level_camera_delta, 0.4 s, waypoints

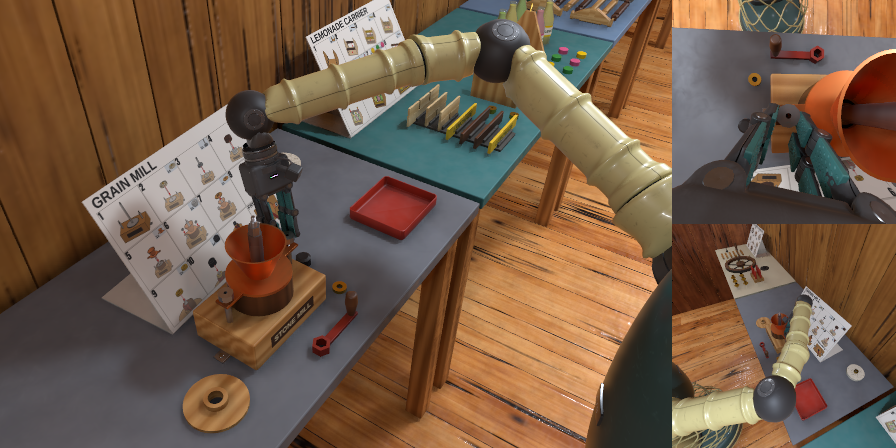R -105 751 900, 20 95 -24, -78 1 -63, 25. Base. Camera 903, 0 63 77, 100 0 0

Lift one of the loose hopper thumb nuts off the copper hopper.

R493484507500503500475 B500500500
